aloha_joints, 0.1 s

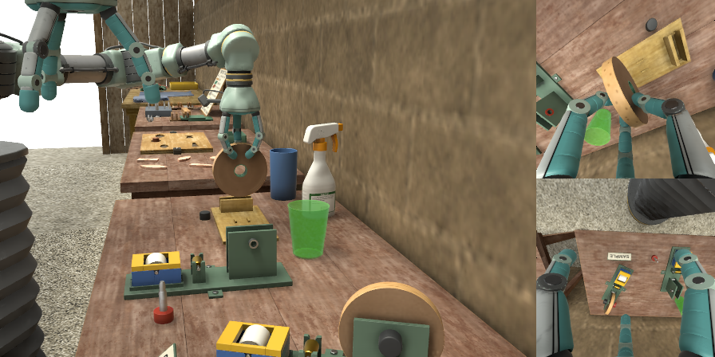R joints 116 24 -86 97 -109 127 122, 445 -78 374, 0 0 -100, 0 100 0, 142, tips 0 -82 147, 71 41 147, -71 41 147. L joints 79 78 -68 89 -137 126 83, 422 553 195, 0 1 -100, -46 89 0, 23, tips 0 18 146, 17 -11 147, -17 -11 147. Torso joints 429. Base. Camera 826 -623 420, -27 94 -23, 96 28 0
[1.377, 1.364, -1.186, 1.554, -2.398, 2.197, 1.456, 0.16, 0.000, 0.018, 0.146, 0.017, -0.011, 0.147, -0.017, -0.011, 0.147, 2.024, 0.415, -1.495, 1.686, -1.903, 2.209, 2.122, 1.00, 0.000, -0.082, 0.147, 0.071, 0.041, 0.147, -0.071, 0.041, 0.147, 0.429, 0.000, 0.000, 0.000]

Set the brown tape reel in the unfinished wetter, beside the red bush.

[1.404, 1.234, -1.173, 1.646, -2.441, 2.278, 1.623, 0.05, 0.000, 0.006, 0.140, 0.011, -0.003, 0.143, -0.012, -0.002, 0.144, 2.024, 0.415, -1.494, 1.687, -1.903, 2.208, 2.123, 1.00, 0.000, -0.082, 0.147, 0.071, 0.041, 0.147, -0.071, 0.041, 0.147, 0.429, 0.000, 0.000, 0.000]
